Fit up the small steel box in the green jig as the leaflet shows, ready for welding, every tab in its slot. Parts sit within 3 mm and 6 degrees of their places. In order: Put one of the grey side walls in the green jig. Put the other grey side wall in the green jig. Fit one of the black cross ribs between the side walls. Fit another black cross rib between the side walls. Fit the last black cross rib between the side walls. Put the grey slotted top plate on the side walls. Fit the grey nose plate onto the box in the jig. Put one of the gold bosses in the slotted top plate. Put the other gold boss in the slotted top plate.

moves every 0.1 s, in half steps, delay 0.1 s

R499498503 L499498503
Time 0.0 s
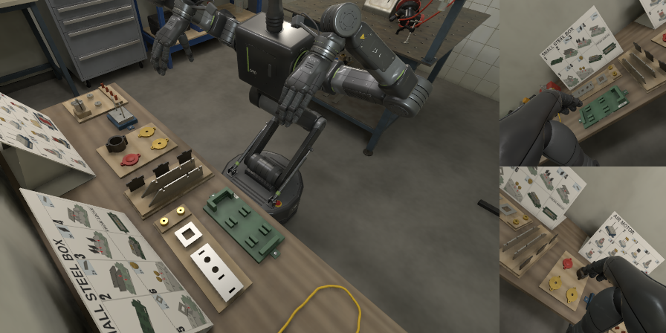C549 R445618460500600500432500426096t515488623i521606624m504606625r487607622l472604602e415589540 L532612399500600500568500574096t515512623i521394624m504394625r487393622l472396602e613610415

B502503501
B507512503
B514524507
B520535510
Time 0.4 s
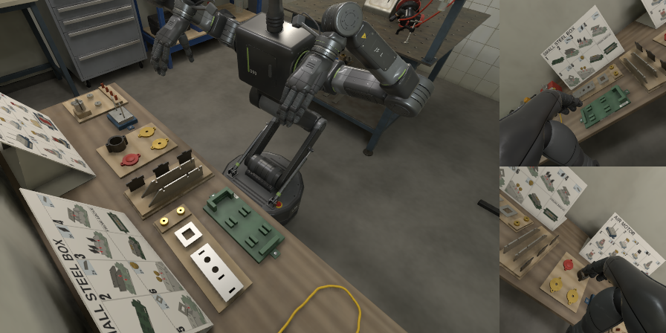C549 R447618456500600499433499426096t515488623i521606624m504606625r487607622l472604602e416589534 L534611396500600499567500574096t515512623i521394624m504394625r487393622l472396602e615610410

B525544513
B529551515
B531555516
B532556516
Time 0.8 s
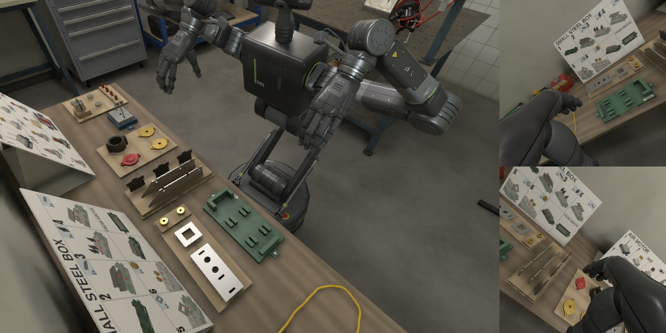C549 R458618428500600500436500423096t515488623i521606624m504606625r487607622l472604602e424589506 L548612371500600500564500577096t515512623i521394624m504394625r487393622l472396602e628610391

B530552515
B527547514
B522538511
B517529508
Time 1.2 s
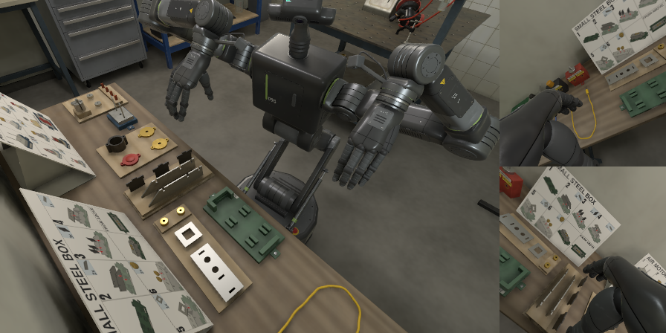C549 R469619401499600501440500420096t515488623i521606624m504606625r487607622l472604602e432589480 L562613349500600501561500580096t515512623i521394624m504394625r487393622l472396602e640610373

B510518505
hold
hold
hold
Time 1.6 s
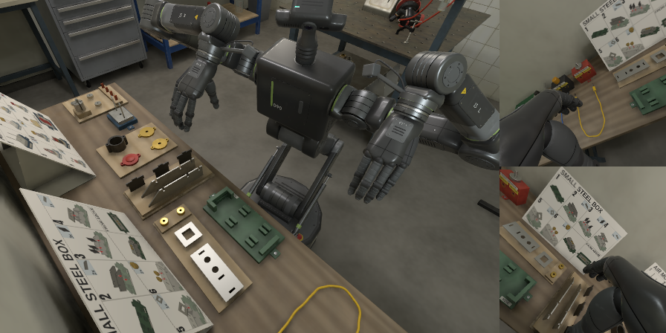C549 R472618397500600500440500420096t515488623i521606624m504606625r487607622l472604602e433589474 L565612345500600500560500580096t515512623i521394624m504394625r487393622l472396602e643609369

hold
hold
hold
L500498502
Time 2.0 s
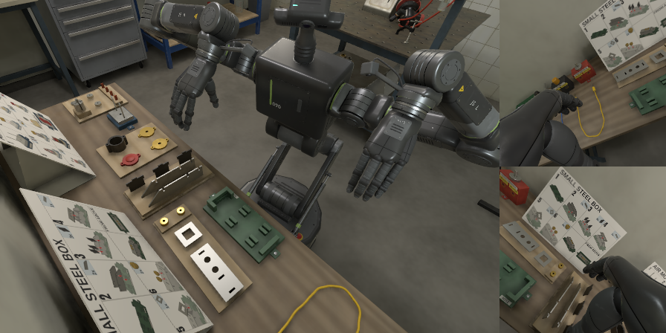C549 R472618397500600500440500420096t515488623i521606624m504606625r487607622l472604602e434589473 L565613345500600500560500580096t515512623i521394624m504394625r487393622l472396602e643610369

hold
hold
hold
hold
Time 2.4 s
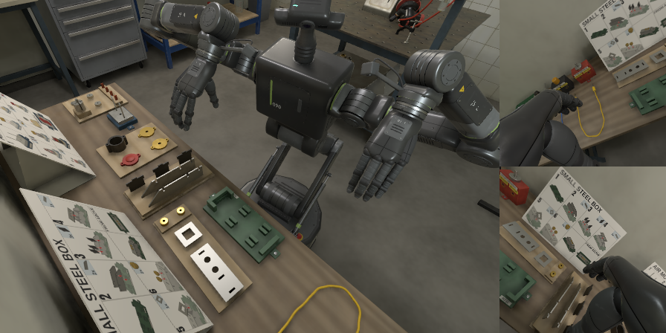C549 R472618397500600500440500420096t515488623i521606624m504606625r487607622l472604602e434589473 L565612345500600500560500580096t515512623i521394624m504394625r487393622l472396602e643610369

hold
Ri501500500r500487501l500497502
Ri502500500m501500500r500460494l502476507
Rm502500500r502439468l506444494
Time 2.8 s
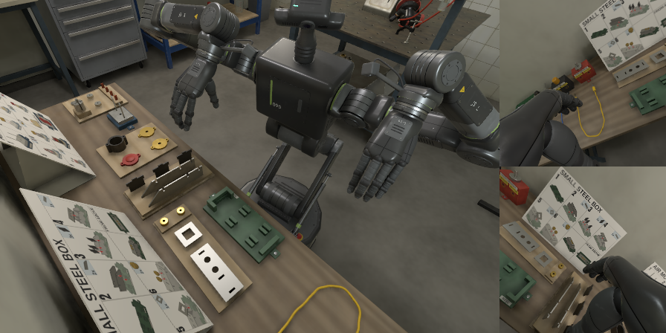C549 R472618397500600500440500420096t515488623i522605624m504606625r487590622l472598606e434589473 L565612345500600500560500580096t515512623i521394624m504394625r487393622l472396602e643610369

Ri502500500m502500500r503449451l507439465
Rr502475452l504461454
Rr501495473l502490464
Rl500500488
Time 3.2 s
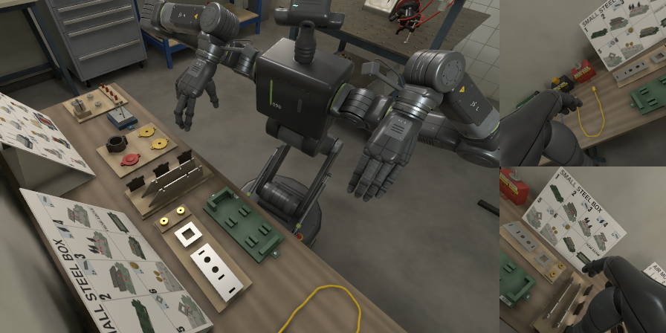C549 R472618397500600500440500420096t515488623i524605624m506606625r490540568l478538565e434589473 L565612345500600500560500580096t515512623i521394624m504394625r487393622l472396602e643610369

Rt500501500i500497501m500499500l501501495
R496506501500494500500t500506501i500490501m500493500
R491516498500486500500t500511501i500486501m500488500
R482532494500472500500t500515501i500488500m500488500
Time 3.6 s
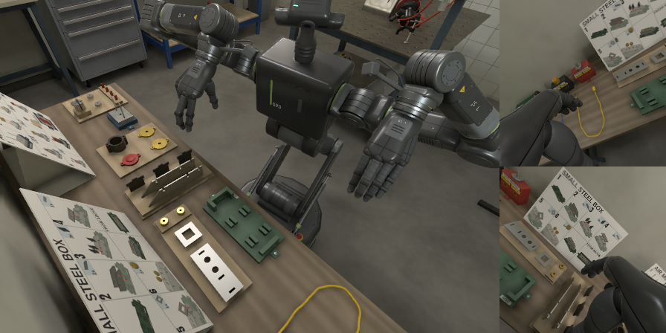C549 R471620396499600500444500417089t515494624i524595626m506600625r490540566l479539560e433590474 L565612345500600500560500580096t515512623i521394624m504394625r487393622l472396602e643610369

R473548492500458500500t500513500i500490500m500488500l500500499
R469562489500446498500t500512500i500489500m500488500
R468566485498442499500t500513500i500489500m500488500
R468566485498442499500t500513500i500489500m500488500
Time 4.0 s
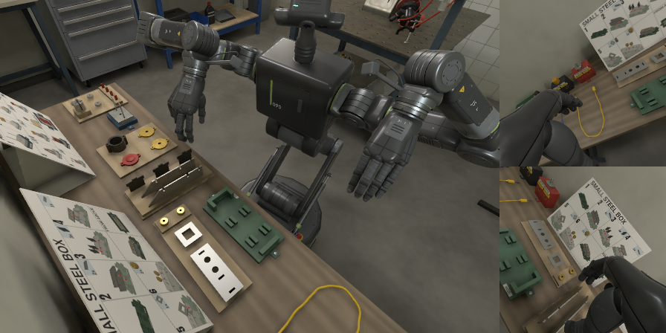C549 R465632393500600500477500403058t515510624i524582626m506584625r490540566l479539560e425604479 L565612345500600500560500580096t515512623i521394624m504394625r487393622l472396602e643610369

R468566487500444500500t500511500i500488500m500488500e477562526
R468566487500444500500t500510500i500487500m500488500e482556521
R468566487498442500500t500509500i500487500m500488500e486558511
R468566485498442499500t500509500i500494500m500488500e490554502
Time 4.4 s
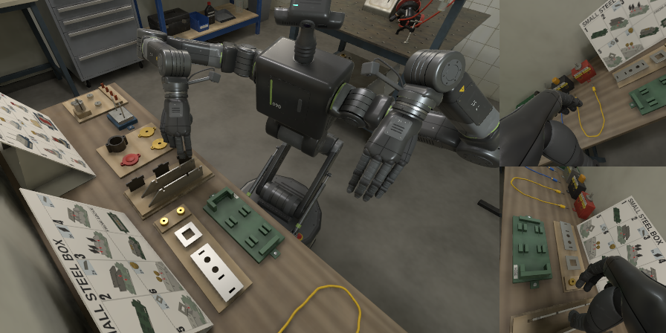C549 R459646390500600500518500402030t515523624i524567626m506570625r490540566l479539560e421617482 L565612345500600500560500580096t515512623i521394624m504394625r487393622l472396602e643610369

R468568485500442498500t500509500i500495500m500495500e494556491
R468566485498444500500t500503500m500496500e498550482
R470568487498444500500t500504500m500498500
R475558490498454500500t500503499i499497499m500496499
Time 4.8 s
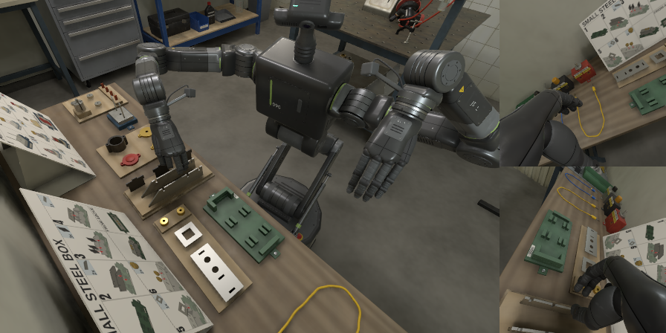C549 R452661386500600500556500417017t515530625i524562626m506562626r490540566l479539560e420628479 L565612345500600500560500580096t515512623i521394624m504394625r487393622l472396602e643610369

R484544494500470500500t500501500i500499500m500499500
R491526498500482500500t500501500
hold
hold
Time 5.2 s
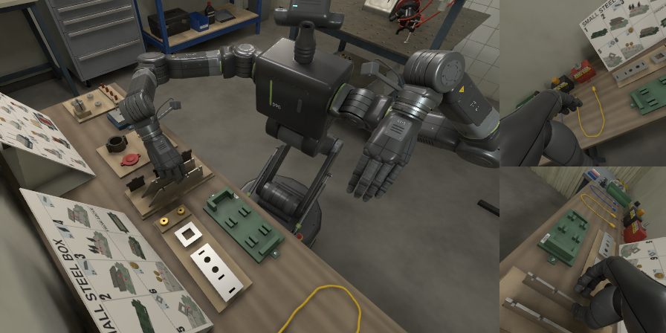C549 R450668385501600500568500426014t515532624i524561626m506561625r490540566l479539560e421632476 L565612345500600500560500580096t515512623i521394624m504394625r487393622l472396602e643610369

hold
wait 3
R501496504
hold
hold
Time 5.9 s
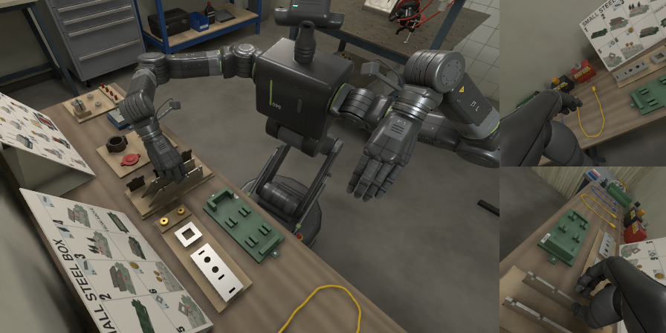C549 R450667385501600500568500426014t515532624i524561626m506561625r490540566l479539560e421632477 L565612345500600500560500580096t515512623i521394624m504394625r487393622l472396602e643610369

hold
R499506502
R499516502
R500530502499500502500
R500536502
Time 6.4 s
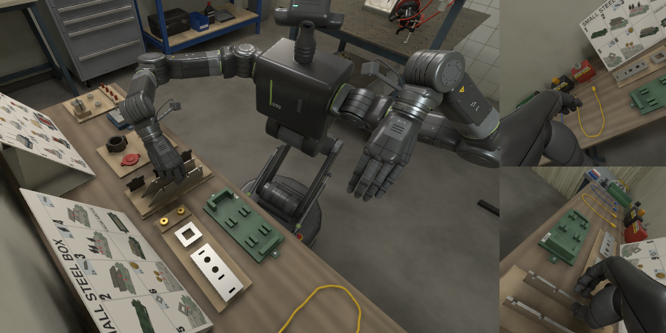C549 R450670385501600500568500426014t515532624i524561626m506561625r490540566l479539560e421633477 L565612345500600500560500580096t515512623i521394624m504394625r487393622l472396602e643610369

R500534502
R500522502t500503500i500496500m500497500
R500510502t500505500i500494500m500495500
Ri500493500m500495500
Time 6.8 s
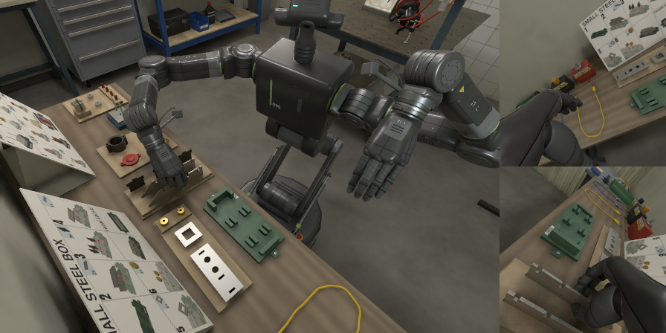C549 R450676385500600500568500426011t515533624i524559626m506560626r490540566l479539560e421636477 L565612345500600500560500580096t515512623i521394624m504394625r487393622l472396602e643610369

Rt500505500i500493500m500494500
Rt500504500i500494499m500494500
Rt500503500i499497499m500495500
Rt500505498i499495498m500499498r500500499
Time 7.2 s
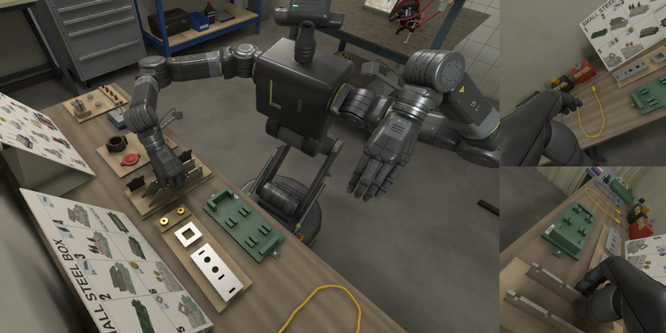C549 R450676385500600500568500426001t515537625i525553626m506553626r490540566l479539560e421636477 L565612345500600500560500580096t515512623i521394624m504394625r487393622l472396602e643610369

Rt501512495i498494497m500498497r500500497l501500498
Rt502516494i498492497m500496496
Rt501514495r500500497l501500497
R500490502i498491497m499495498r500500497
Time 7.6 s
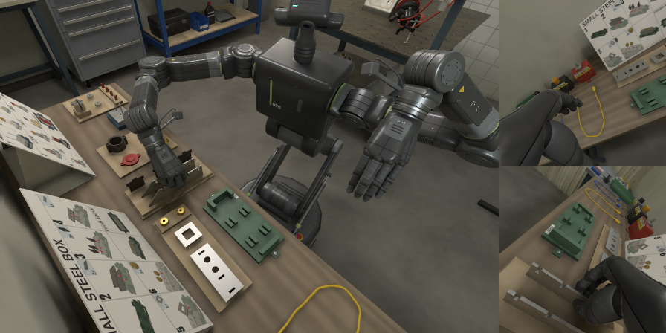C549 R450676385500600500568500426000t515539624i524553626m506553624r490540564l479539558e421636477 L565612345500600500560500580096t515512623i521394624m504394625r487393622l472396602e643610369

R499472504m499495498l501500497e500482498
R500450502500502500500r500500497e500472498
R504426499500506500500e501464496
R513410495500510498500r500501497l500500498e503460487
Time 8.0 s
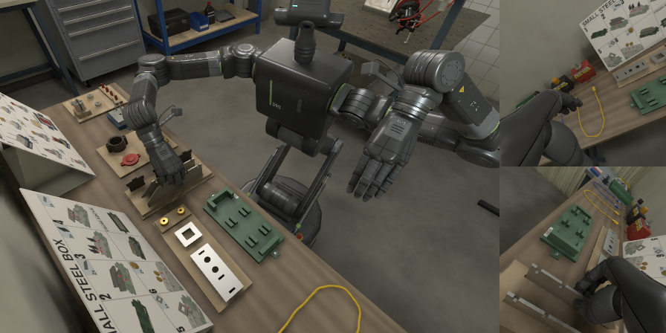C549 R450670385500600500567500426000t515539624i525552626m506554625r490540560l479539555e421631477 L565612345500600500560500580096t515512623i521394624m504394625r487393622l472396602e643610369

R529428483498526499500e504460489
R546460470498542499500
R561486461500554498500t503514495m500494497r500501498l500501499
R566492456500560498500
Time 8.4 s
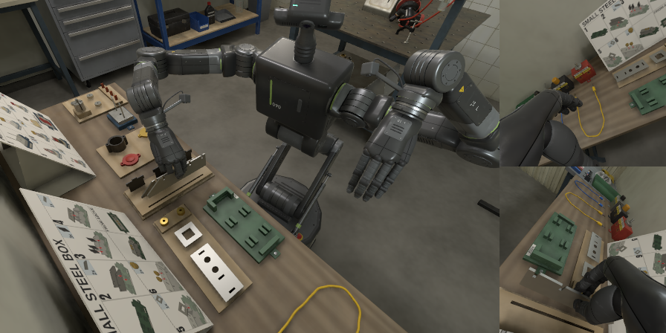C549 R457659380501600499549499413000t515539624i525552626m506554625r490541558l479539553e422624473 L565612345500600500560500580096t515512623i521394624m504394625r487393622l472396602e643610369

R569496455498564499500
R569496455496564499500r499501499l500501499
R569496455495564497500
R569496455497564497500
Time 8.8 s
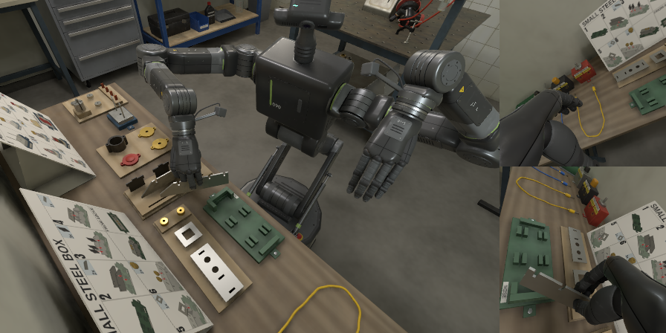C549 R471659370501600497506497400000t515539624i525552626m506554625r490542557l478540552e428617460 L565612345500600500560500580096t515512623i521394624m504394625r487393622l472396602e643610369

R567494455498566499500
R567494455496566499500r500501499l500501499e574466404
R569496455496566499500e586470403
R566498458498562500500e595478407
